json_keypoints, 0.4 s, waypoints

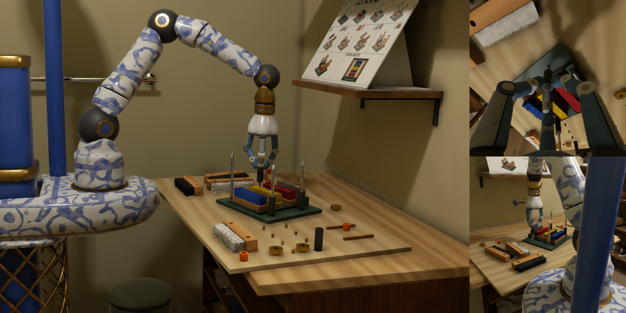R 508 -86 113, -3 3 -100, 67 -75 -4, 12, tips 0 -14 146, 12 7 146, -12 7 146. Base. Camera 25 -1562 445, 26 95 -20, 97 -26 3
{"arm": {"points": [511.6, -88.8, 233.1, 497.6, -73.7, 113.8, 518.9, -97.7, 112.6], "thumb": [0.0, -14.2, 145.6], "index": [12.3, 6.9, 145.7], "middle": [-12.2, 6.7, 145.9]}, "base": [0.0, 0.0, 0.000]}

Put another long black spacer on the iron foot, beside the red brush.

{"arm": {"points": [511.4, -88.5, 194.8, 501.8, -77.9, 75.2, 515.2, -92.9, 74.5], "thumb": [0.0, -5.2, 141.1], "index": [1.0, 0.7, 139.6], "middle": [-2.0, 1.7, 140.8]}, "base": [0.1, 0.0, 0.000]}
